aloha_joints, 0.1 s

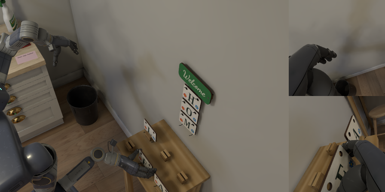R joints 36 -8 -37 104 -68 -57 143, 491 -334 76, 90 -18 -39, -20 -98 0, 96, tips 15 -13 121, 21 112 120, 4 112 121, -12 114 118, -28 111 97. L joints 38 105 -43 98 77 -115 54, 454 159 425, 0 0 -100, -100 0 0, 96, tips 15 12 123, 21 -106 124, 4 -106 125, -13 -107 122, -28 -104 102. Torso joints 518. Base. Camera -23 -852 1428, 44 46 -77, 72 -70 0
[0.666, 1.832, -0.756, 1.706, 1.353, -2.011, 0.938, 1.00, 0.015, 0.012, 0.123, 0.021, -0.106, 0.124, 0.004, -0.106, 0.125, -0.013, -0.107, 0.122, -0.028, -0.104, 0.102, 0.622, -0.145, -0.649, 1.822, -1.180, -0.993, 2.502, 1.00, 0.015, -0.013, 0.121, 0.021, 0.112, 0.120, 0.004, 0.112, 0.121, -0.012, 0.114, 0.118, -0.028, 0.111, 0.097, 0.518, 0.000, 0.000, 0.000]

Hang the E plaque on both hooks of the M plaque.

[0.666, 1.832, -0.756, 1.706, 1.353, -2.011, 0.938, 1.00, 0.015, 0.012, 0.123, 0.021, -0.106, 0.124, 0.004, -0.106, 0.125, -0.013, -0.107, 0.122, -0.028, -0.104, 0.102, 0.622, -0.144, -0.649, 1.822, -1.180, -0.993, 2.502, 0.96, 0.015, -0.003, 0.123, 0.021, 0.105, 0.122, 0.004, 0.108, 0.122, -0.012, 0.109, 0.121, -0.028, 0.106, 0.101, 0.518, 0.000, 0.000, 0.000]
